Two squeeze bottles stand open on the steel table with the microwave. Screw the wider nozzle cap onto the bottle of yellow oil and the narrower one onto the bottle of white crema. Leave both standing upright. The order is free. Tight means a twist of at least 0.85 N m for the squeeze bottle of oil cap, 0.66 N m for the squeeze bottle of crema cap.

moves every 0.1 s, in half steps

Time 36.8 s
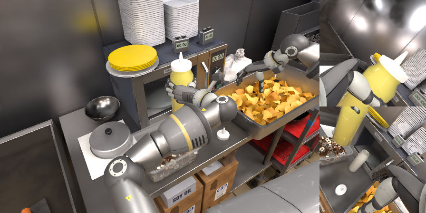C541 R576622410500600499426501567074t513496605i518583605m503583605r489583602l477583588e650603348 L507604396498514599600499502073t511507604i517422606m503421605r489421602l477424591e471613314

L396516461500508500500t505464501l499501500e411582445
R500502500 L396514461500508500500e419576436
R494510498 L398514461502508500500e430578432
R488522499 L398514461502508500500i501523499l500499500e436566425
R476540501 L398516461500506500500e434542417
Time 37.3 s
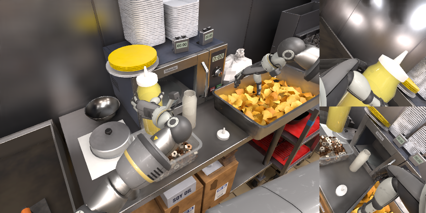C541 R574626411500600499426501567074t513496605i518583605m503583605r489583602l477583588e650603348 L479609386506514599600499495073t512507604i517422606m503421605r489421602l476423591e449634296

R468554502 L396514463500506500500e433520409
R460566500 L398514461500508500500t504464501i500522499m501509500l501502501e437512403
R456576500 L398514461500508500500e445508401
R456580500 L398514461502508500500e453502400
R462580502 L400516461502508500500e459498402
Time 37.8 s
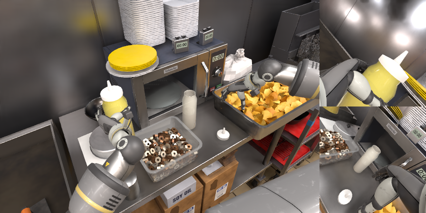C541 R563645411501600499426501567074t513496605i518583605m503583605r489583602l477583588e646604352 L451613376513514598599500487073t512507604i517422606m503421606r489421602l477424591e433638270

R472580501 L410522461500506500500e469498409
R482580501 L422530464500504500500e480502419
R492580498 L450546467500504500500e490512432
R498576498 L478564469e497522446
R502566500 L507582472500498498500e508546464
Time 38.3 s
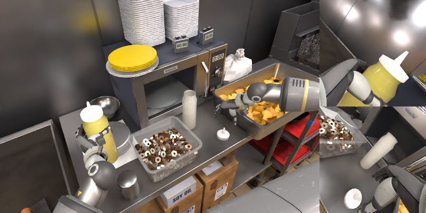C541 R559667411501600499426501567074t513496605i518583605m503583605r489583602l477583588e642608355 L437627367516514598599500484073t512507604i517422606m503421606r489421602l477424591e429640250

R502552500 L523590475500496498500e523576475
R502534498 L529590478500496500500e535592480
R500516500 L525580481500496500500l499501500e543592482
L519562485e541576484
L514546491500498500500e533556488
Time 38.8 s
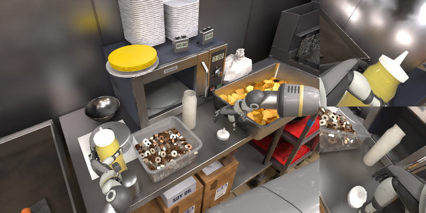C541 R559673411500600499426501567074t513496605i518583605m503583605r489583602l477583588e641610356 L443648362513514598599499487073t512507604i517422606m503421606r489421602l476424591e437662244

L508526496r501506500l500499500e522534493
L502514498e514522497
L500504500e508510500
Ll501502501e502504500
hold
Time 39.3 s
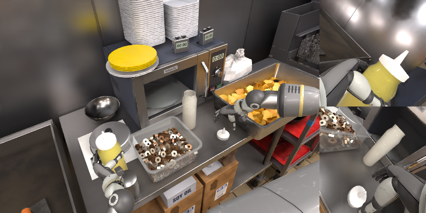C541 R559673411500600499426501567074t513496605i518583605m503583605r489583602l477583588e641610356 L443651361513514598599500487073t513507604i518422606m504421606r490421602l477424591e441667243

L500502500
hold
hold
L500498500
R500500500
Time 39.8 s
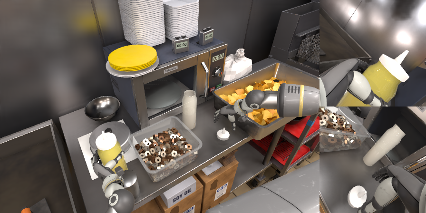C541 R559673411500600499426501567074t513496605i518583605m503583605r489583602l477583588e641610356 L443651361513514598599500487073t513507604i518422606m504421606r490421602l477424591e441667243

hold
hold
R500508498500498500500 L500502500t501478503i499513501m500506500r500504500
R500520498 L500504500t500496501i500502500m500501500r500501500l500501500
R502536498500496500500 Lt500501500i500499500m500499500r500499500l500499500
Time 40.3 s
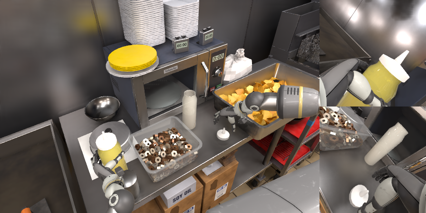C541 R559676411500600499425501566074t513496605i518583605m503583605r489583602l477583588e641611356 L444651361513514598599500487076t513509603i518421606m504421606r490421602l477424591e441667243

R502548498500494500500 L498502498
R502554498 L498502496i500499500m500499500r500499500l500498499
R500550498502496500500i500498500m500498500r501499500l500499501 L497498490t500498500i500499500m500498500r500498500
R500538498t500504500i500495500m500495500r501495500l500496502 L497496476t500501500i500496500m500496500r500496500l500496499
R500522498t500508500i500492500m500492500r500492500l500493503 L496494462t499501500i500495500m500491500r500492500l500494498
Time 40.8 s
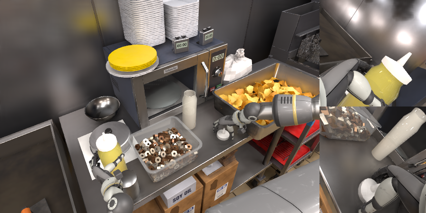C541 R559688411501600500423500563068t513499605i518579605m503580605r490580602l476581590e639615358 L443651358513514598599499487081t514512603i519417606m504417606r490417602l477420590e441667240

R500510500t500510500i500490500m500490500r500490500l500491503 L497492446502498500500i499494499r500492500l500493497
Rt500510500i500489500m500489500r500490500l500490502 L501492438500496500500t499497501i499498500m500499500r500498500e503498444
R502504500t500508500i500495500m500495500r500496500l500496500 L517496441500488500500m500501500r500501500l500497498
Rt500498500i500501500m500495500r500495500l500497500 L538502452498478500500t500497501
Rt500506500i500496500m500499500r500496500l500497500 L564508469498466500500i500499500
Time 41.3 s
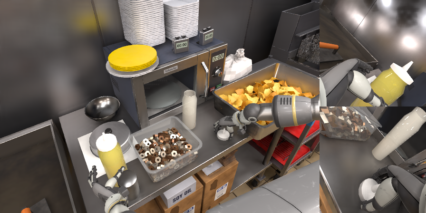C541 R559689411500600501423500563053t513505605i518571605m503571605r490569602l477570592e639615358 L448650343500515599600499500081t513509604i518414605m504413606r490413602l477416588e443669230

Rt501520498i499489499m500495499 L583514484498458500500l499498499
R502500500t502534493i499482498m500492499 L596516491498452500500e598588609
R502494500t503536491i499481497m500490498 L600516497498450500500e620582616
R502476500t503536490i499478496m500487498r500498500l500499500 L597508509498458500500e642572607
R500456500i500476496m501486498r500496500l500497500 L591500523496470498500e643550593
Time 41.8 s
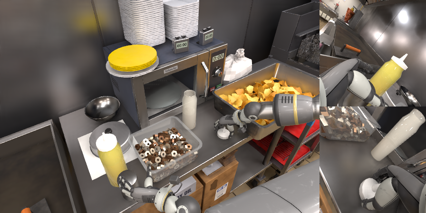C541 R560686411500600500423500563049t513510605i517571605m503571605r490566602l477567592e640615358 L471654342462517591592500539081t513508604i518413605m504413606r490413602l477415587e471691255

R500432500r500495499 L578484542496486498500e605518585
R500414498m501486497r500495499 L563472563496502500500e560492583
R500400500 L550460586496518500500e530476583
R500396500498498500500 L545452598496530498500e510466582
R500398500500490500500 L541446602496536498500e496456580
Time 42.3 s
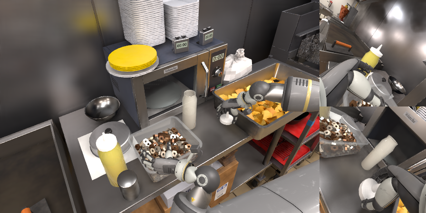C541 R560661410500600500422500562049t513509605i519570605m504570605r489564602l476565592e643609354 L487644362472521594596500528081t513508604i518413605m504413606r490413602l477415587e487689278

R502410500500480500500 L541446602496536498500e498452574
R504430500500464500500 L541448602496536500500e494446572
R504446500500448500500 L541452602496536500500e478434569
R504462500498432498500 L541468600496534498500e471434560
R502472500500420500500 L545488596496534498500e472438547
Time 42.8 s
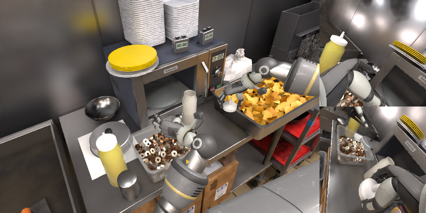C541 R561645410501600500402501521049t513509605i519570605m504570605r489564602l476565592e642606355 L499633390502525597600500497081t513508604i518413605m504413606r490413602l477415587e484673297

R504478500500416500500 L551518590496534500500e482456531
R504478500500416500500 L552542583496532500500e485464523
R502478498500416500500 L552558573496528498500e485466519
R504478498500416500500 L545562566496526498500e489470519
R504478500500416500500 L537554552498520500500e493474514
